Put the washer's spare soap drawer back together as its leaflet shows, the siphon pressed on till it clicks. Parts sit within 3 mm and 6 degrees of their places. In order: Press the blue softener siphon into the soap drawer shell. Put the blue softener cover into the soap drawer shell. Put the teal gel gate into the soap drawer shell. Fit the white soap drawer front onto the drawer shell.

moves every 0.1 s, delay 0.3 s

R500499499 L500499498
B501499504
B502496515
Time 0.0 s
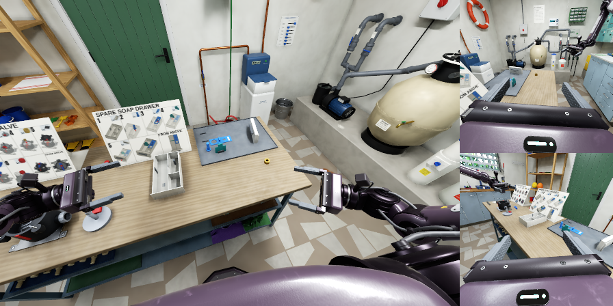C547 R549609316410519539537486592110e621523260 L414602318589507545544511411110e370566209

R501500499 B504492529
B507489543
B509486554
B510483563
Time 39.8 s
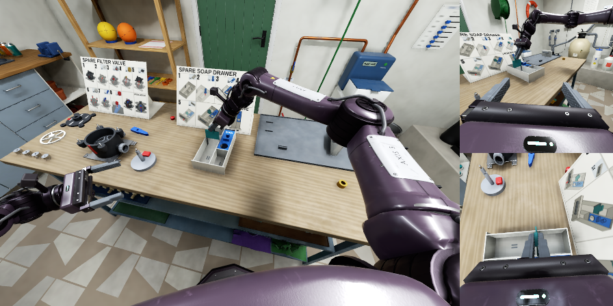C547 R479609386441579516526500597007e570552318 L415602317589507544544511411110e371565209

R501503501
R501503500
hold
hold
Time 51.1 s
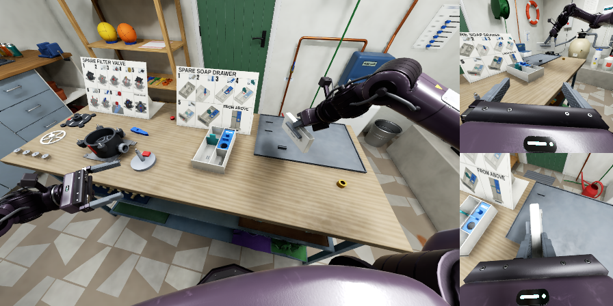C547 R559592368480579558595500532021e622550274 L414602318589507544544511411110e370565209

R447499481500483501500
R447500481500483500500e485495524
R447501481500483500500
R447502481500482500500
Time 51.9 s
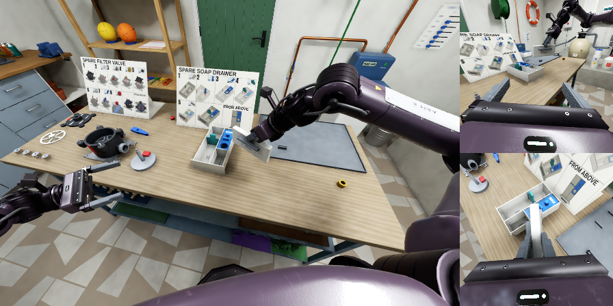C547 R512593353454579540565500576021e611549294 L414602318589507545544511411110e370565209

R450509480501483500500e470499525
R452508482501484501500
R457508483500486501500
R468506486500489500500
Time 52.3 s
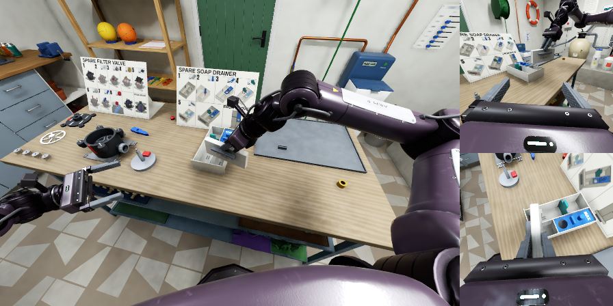C547 R489597344445579527543500590021e598549305 L414602317589507545544511411110e370565209

R479504490500492500500
R491501495
R499500498
hold
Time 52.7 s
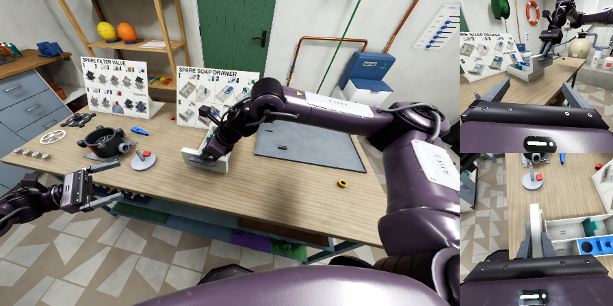C547 R475600339441579517528500596021e589550311 L414602317589507545544511411110e371565209

hold
hold
hold
R502499499
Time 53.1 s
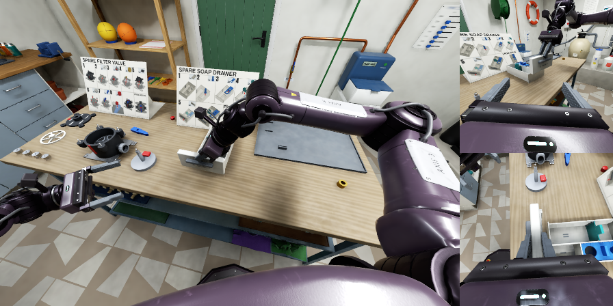C547 R473601339441579516526500596021e587551313 L414602317589507544544511411110e371565209

R503499499
hold
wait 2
R498501509499500497500
R495504518498500494500
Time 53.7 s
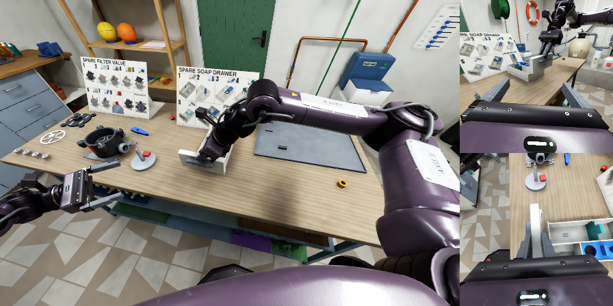C547 R473601339441579516526500596021e587551312 L414602317589507545544511411110e371565209

R495507516499500494500
R497509510500500496500
R501507505
R504504503500500500500
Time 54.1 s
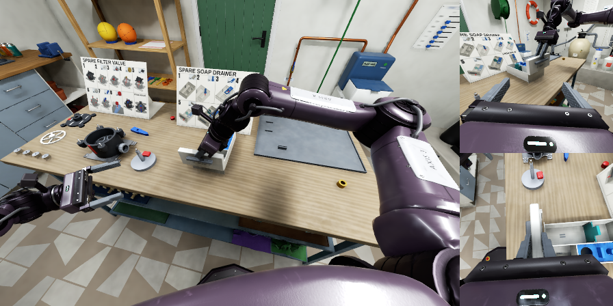C547 R472602344445582514526500597021e582549315 L414602317589507545544511411110e370565209

R505501501
R505500500
R506499499
R507499498
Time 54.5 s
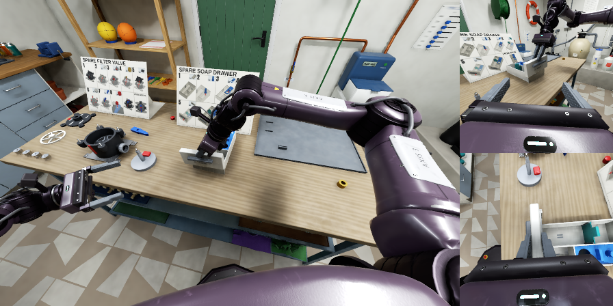C547 R472605346447584514526500597021e580550316 L415602317589507544544511411110e371565209

R507500498501500502500
R506501498501500504500
R506503499501499506500
R506503499502499506500
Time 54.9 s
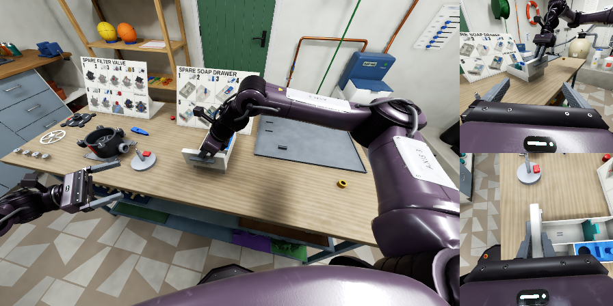C547 R474606346447583514526500597021e582550315 L414602317589507545544511411110e371565209

hold
hold
hold
R501510499
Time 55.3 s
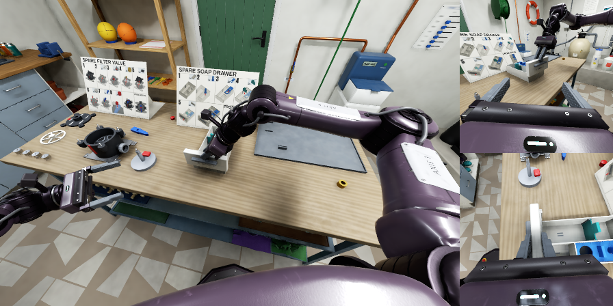C547 R476607346440579516525500597021e588554312 L414602317589507544544511411110e370565209

R501520499
R502523499
R502520499
R502515499
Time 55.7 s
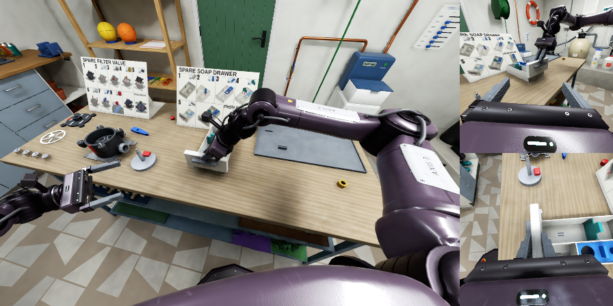C547 R476612346441579516525500597021e588556312 L414602318589507545544511411110e371565209

R501509499
R501504499
R501501499
hold
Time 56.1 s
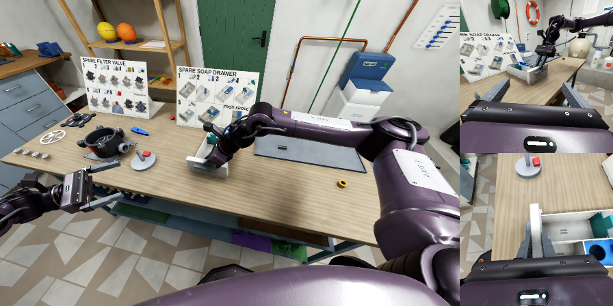C547 R476618346440579516525500597021e588558312 L414602317589507544544511411110e370565209

hold
R501501499500500500515
hold
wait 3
R501499499
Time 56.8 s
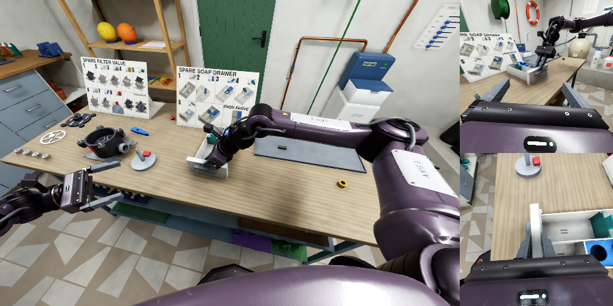C547 R476619346440579516525499597021e588559312 L414602318589507545544511411110e370565209

hold
hold
hold
R501489499
R501477499
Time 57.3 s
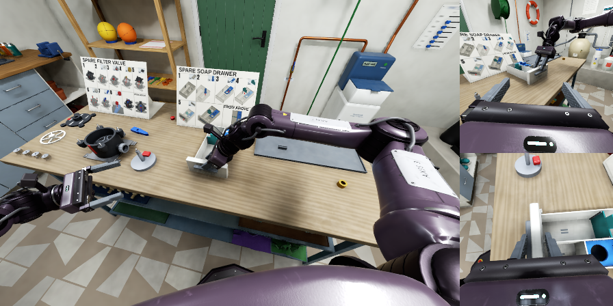C547 R476619346440579516525499597036e588559312 L414602317589507544544511411110e371565209

R503469499e500485501
R506467498e503483499
R514467496
R524469493
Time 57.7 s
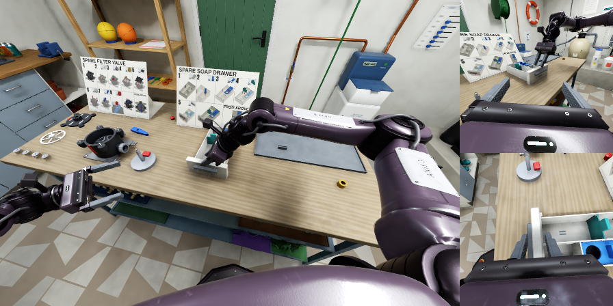C547 R476611346440579516525499597036e589555312 L414602317589507544544511411110e371565209

R534471491
R539472490
R540474489
R536477490499500500500
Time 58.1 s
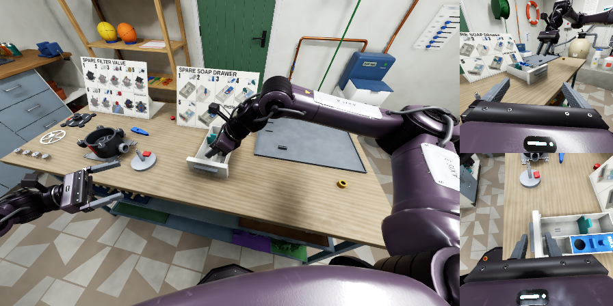C547 R483599344440579516525499597036e594551309 L414602317589507544544511411110e371565209

R527483493
R517488495
R509495497
R503498499
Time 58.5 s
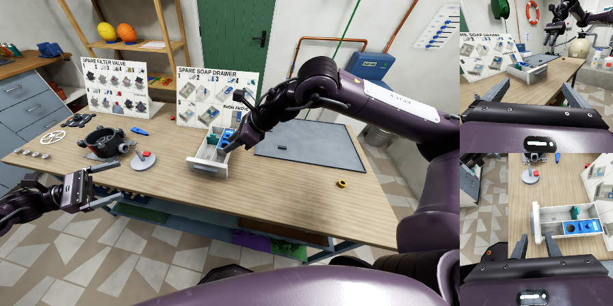C547 R499588340440578516526500597036e606548299 L414602318589507544544511411110e370565209

hold
hold
hold
hold
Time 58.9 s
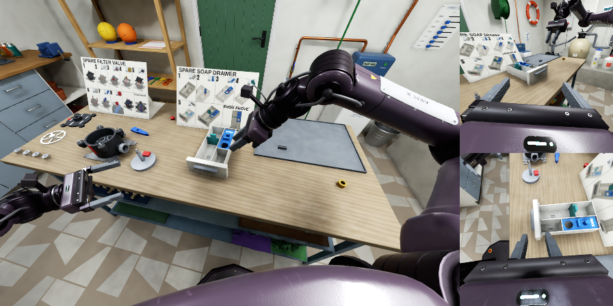C547 R502586339440579516525500597036e609547296 L414602318589507545544511411110e370565209

hold
hold
hold
hold
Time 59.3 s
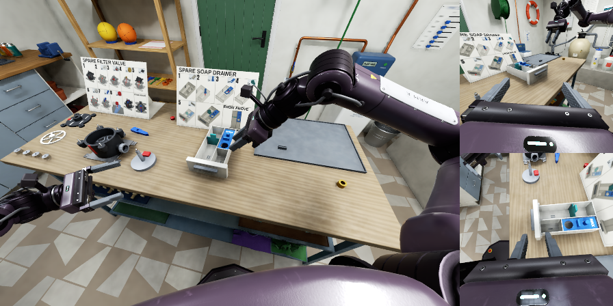C547 R502586339440579516525500597036e609547296 L414602318589507544544511411110e370565209

hold
hold
hold
hold
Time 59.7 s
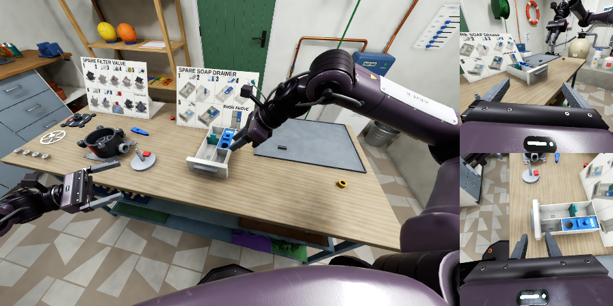C547 R502586339440579516525500597036e609547296 L414602318589507544544511411110e370565209

done
